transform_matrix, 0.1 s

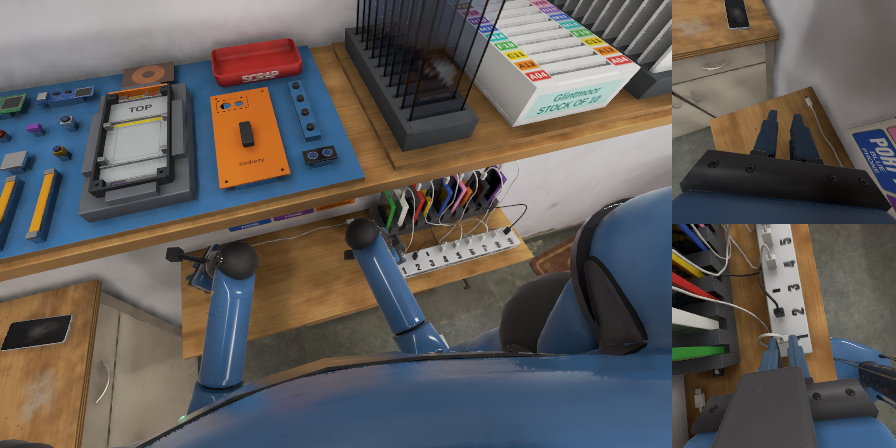R 384 -284 79, -1 -54 -84, -100 -1 2, 15. L 444 231 168, 35 60 -72, 86 -51 0, 21. Base. Camera 96 -19 839, 50 -14 -86, -27 -96 0
right matrix: 0.013 -1.000 -0.010 0.384 -0.839 -0.005 -0.543 -0.284 0.543 0.016 -0.839 0.079; gripper: 0.015
left matrix: 0.366 0.861 0.353 0.444 0.618 -0.508 0.599 0.231 0.695 -0.001 -0.719 0.168; gripper: 0.021
base: 0.000 0.000 0.000

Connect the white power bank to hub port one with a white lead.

right matrix: 0.014 -1.000 -0.012 0.385 -0.835 -0.005 -0.550 -0.285 0.550 0.018 -0.835 0.076; gripper: 0.000
left matrix: 0.366 0.861 0.353 0.444 0.618 -0.509 0.599 0.231 0.695 -0.002 -0.719 0.168
